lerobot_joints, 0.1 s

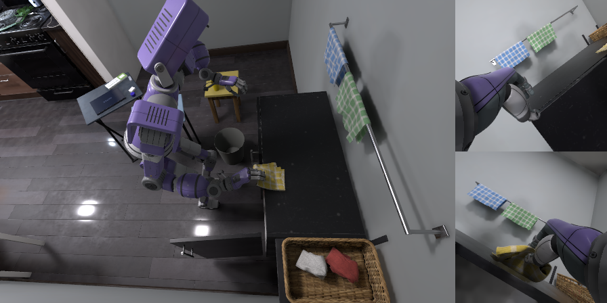R joints 0 8 11 114 147 -23 -133, 446 -227 855, 90 17 -41, 40 7 91, 0, tips 14 35 125, 21 49 125, 3 50 127, -12 47 122. L joints 44 100 -82 139 -75 -49 137, 350 268 878, 57 -18 -80, -76 24 -60, 36, tips 15 -21 124, 21 -72 125, 4 -72 125, -12 -73 122. Torso joints 405. Base. Camera 439 -645 1750, -15 52 -84, 99 4 -15
{"right_j1.pos": -0.4, "right_j2.pos": 8.4, "right_j3.pos": 10.9, "right_j4.pos": 114.1, "right_j5.pos": 146.6, "right_j6.pos": -23.2, "right_j7.pos": -132.5, "right_grip.pos": 0, "right_thumb_x.pos": 14.3, "right_thumb_y.pos": 35.5, "right_thumb_z.pos": 125.3, "right_index_x.pos": 21.2, "right_index_y.pos": 49.4, "right_index_z.pos": 125.4, "right_middle_x.pos": 2.8, "right_middle_y.pos": 49.8, "right_middle_z.pos": 126.8, "right_ring_x.pos": -12.5, "right_ring_y.pos": 46.6, "right_ring_z.pos": 121.7, "left_j1.pos": 44.3, "left_j2.pos": 99.7, "left_j3.pos": -81.6, "left_j4.pos": 139.4, "left_j5.pos": -75.1, "left_j6.pos": -49.0, "left_j7.pos": 136.6, "left_grip.pos": 38, "left_thumb_x.pos": 15.1, "left_thumb_y.pos": -21.0, "left_thumb_z.pos": 124.3, "left_index_x.pos": 20.9, "left_index_y.pos": -72.3, "left_index_z.pos": 125.0, "left_middle_x.pos": 3.8, "left_middle_y.pos": -72.1, "left_middle_z.pos": 125.2, "left_ring_x.pos": -12.3, "left_ring_y.pos": -72.8, "left_ring_z.pos": 121.7, "t1.pos": 404.9, "forward.pos": 0.0, "left.pos": 0.0, "turn_left.pos": 0.0}

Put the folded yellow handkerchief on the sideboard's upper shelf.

{"right_j1.pos": -2.3, "right_j2.pos": 8.1, "right_j3.pos": 12.3, "right_j4.pos": 117.1, "right_j5.pos": 146.7, "right_j6.pos": -23.8, "right_j7.pos": -131.5, "right_grip.pos": 0, "right_thumb_x.pos": 17.0, "right_thumb_y.pos": 60.6, "right_thumb_z.pos": 115.5, "right_index_x.pos": 19.7, "right_index_y.pos": 35.6, "right_index_z.pos": 119.3, "right_middle_x.pos": 4.8, "right_middle_y.pos": 40.9, "right_middle_z.pos": 122.2, "right_ring_x.pos": -12.5, "right_ring_y.pos": 46.5, "right_ring_z.pos": 121.7, "left_j1.pos": 44.3, "left_j2.pos": 99.7, "left_j3.pos": -81.6, "left_j4.pos": 139.4, "left_j5.pos": -75.1, "left_j6.pos": -49.0, "left_j7.pos": 136.6, "left_grip.pos": 38, "left_thumb_x.pos": 15.0, "left_thumb_y.pos": -20.7, "left_thumb_z.pos": 124.3, "left_index_x.pos": 21.2, "left_index_y.pos": -72.3, "left_index_z.pos": 125.6, "left_middle_x.pos": 4.0, "left_middle_y.pos": -71.9, "left_middle_z.pos": 125.1, "left_ring_x.pos": -12.3, "left_ring_y.pos": -73.0, "left_ring_z.pos": 121.9, "t1.pos": 404.9, "forward.pos": 0.1, "left.pos": -0.1, "turn_left.pos": 0.0}
